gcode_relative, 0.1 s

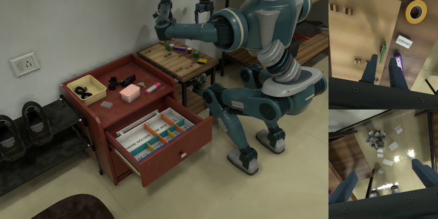R 604 -130 598, -1 0 -100, -1 -100 0, 110. L 577 178 580, 1 0 -100, 9 -100 0, 24. Base. Camera -805 1071 1386, 66 -40 -64, -56 -83 -7

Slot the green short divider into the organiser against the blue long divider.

T2 G91 G1 X-0.1 Y0.2 Z-11.4
